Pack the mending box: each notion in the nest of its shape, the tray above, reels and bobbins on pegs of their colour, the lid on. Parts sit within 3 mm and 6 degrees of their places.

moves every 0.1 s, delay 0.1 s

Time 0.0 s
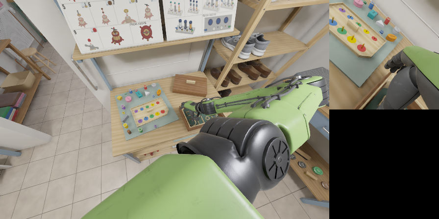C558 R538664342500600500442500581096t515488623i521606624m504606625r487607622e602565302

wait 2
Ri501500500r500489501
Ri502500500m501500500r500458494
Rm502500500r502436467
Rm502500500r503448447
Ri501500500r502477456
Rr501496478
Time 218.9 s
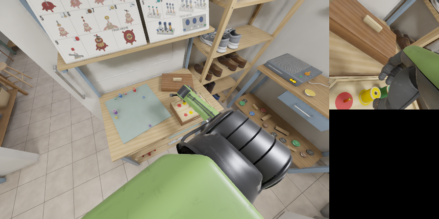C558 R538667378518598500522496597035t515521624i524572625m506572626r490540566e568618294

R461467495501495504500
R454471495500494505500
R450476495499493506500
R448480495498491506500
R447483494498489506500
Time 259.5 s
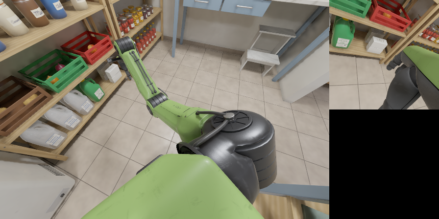C558 R440613386500600500445500584072t515488623i515605624m506544575r490540566e492601317

R500514500e500515500
R500518500e500519500
R500522500e500522500
R500525500e501524499
R500528500e501524498
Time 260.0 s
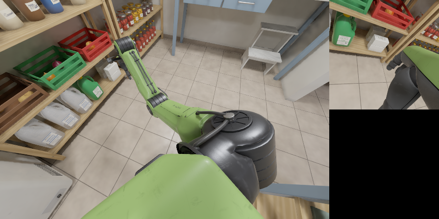C558 R440613386500600500445500584072t515488623i515605624m506544575r490540566e492601317

R500525500e501522499
R500521500e500521500
R500522499e500522500
R500521500e500522500
R500521500e500522500
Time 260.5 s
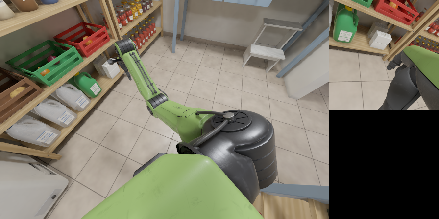C558 R440614386500600500445500584072t515488623i515605624m506544575r490540566e493602316

R500522500e500522500
R500522500e500522500
R500522500e500522500
R500522500e500522500
R500522500e500522500
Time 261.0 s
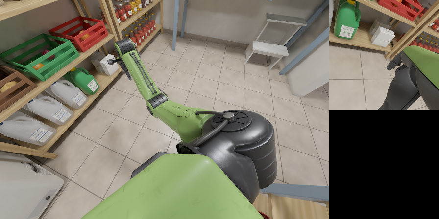C558 R440614386500600500445500584072t515488623i515605624m506544575r490540566e493602316

R500521500e500521500
R500520500e500521500
R500521500e500521500
R500521500e500521500
R500522500e500521500
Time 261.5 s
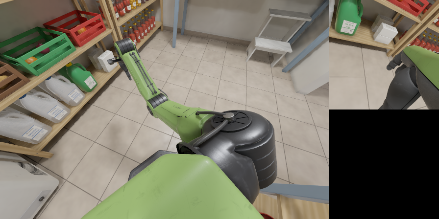C558 R440614386500600500445500584072t515488623i515605624m506544575r490540566e493602316

R500521500e500521500
R500521500e500521500
R500521500e500521500
R500521500e500521500
R500521500e500521500
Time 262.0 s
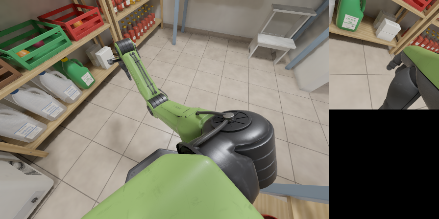C558 R440615386500600500445500584072t515488623i515605624m506544575r490540566e493602316

R500519500e500521500
R500521500e500522500
R500522500e500522500
R500522500e500522500
R500521500e500522500
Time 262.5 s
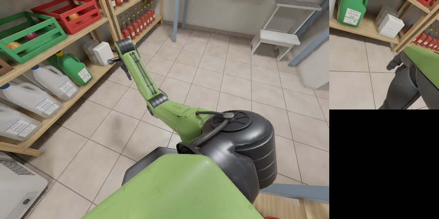C558 R440614386500600500445500584072t515488623i515605624m506544575r490540566e493602316

R500519500e499521501
R500516500e499519501
R500511500e499514501
R500507500e500509500
hold
